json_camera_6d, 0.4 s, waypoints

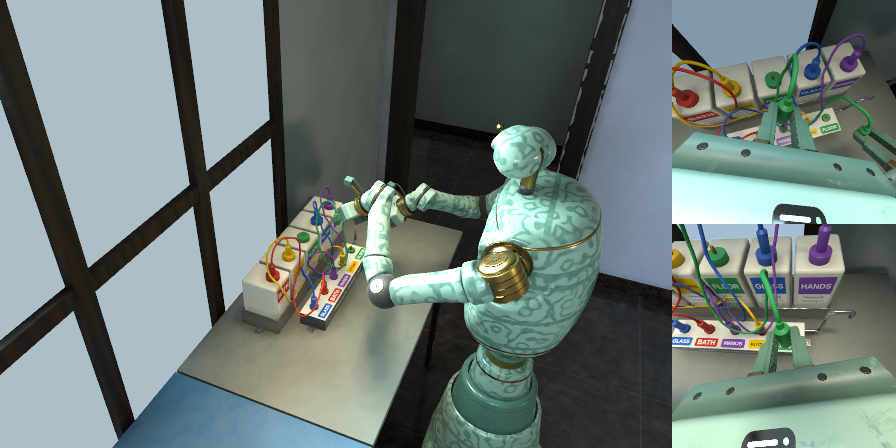R 127 -9 1977, -76 37 53, 19 -65 73, 19. L 8 -18 1810, -57 29 77, 72 -27 64, 19. Base. Camera 1346, 1 -81 -58
{"right": {"position": [0.127, -0.009, 1.977], "rotation": [-0.621, -0.660, -0.422, 0.192, -0.651, 0.735], "gripper": 0.019}, "left": {"position": [0.008, -0.018, 1.810], "rotation": [-0.390, -0.919, 0.056, 0.722, -0.268, 0.638], "gripper": 0.019}, "base": [0.000, 0.000, 0.000]}

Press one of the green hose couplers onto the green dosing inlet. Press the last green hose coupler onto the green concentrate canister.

{"right": {"position": [0.075, 0.023, 2.030], "rotation": [-0.416, -0.812, -0.409, 0.329, -0.554, 0.764], "gripper": 0.000}, "left": {"position": [-0.079, -0.009, 1.867], "rotation": [-0.353, -0.890, -0.288, 0.593, -0.451, 0.667], "gripper": 0.001}, "base": [0.000, 0.000, 0.000]}
